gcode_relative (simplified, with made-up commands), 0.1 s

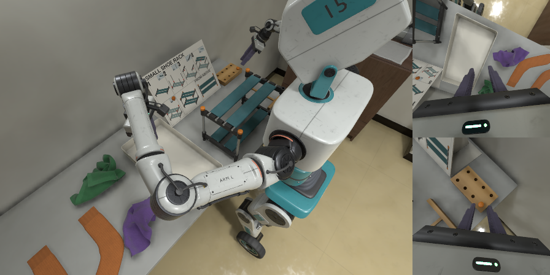R 610 -458 91, 39 32 -86, 62 -78 0, 36. L 421 395 319, 0 0 -100, -50 87 -1, 42. Base. Camera -21 598 960, 39 -43 -81, -76 -65 -2

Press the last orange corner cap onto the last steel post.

T1 G91 G1 X4.3 Y3.4 Z-9.7 A-0.2 B-0.1 C0.0 S35.7
